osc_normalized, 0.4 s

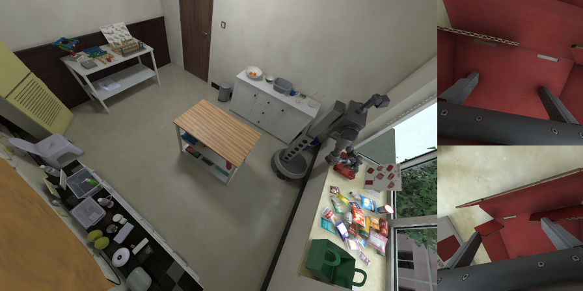R 501 -79 704, 32 -1 -95, -95 5 -32, 108. L 479 69 636, 0 10 -99, 100 1 0, 110. Base. Camera -522 -1715 2180, -24 50 -83, 80 59 12

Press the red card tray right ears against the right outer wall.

[-0.108, 0.015, -0.063, 0.000, 0.140, 0.106, 0.08, 0.000, 0.000, 0.000, 0.000, 0.000, 0.000, -1.00, 0.000, 0.000, 0.000]
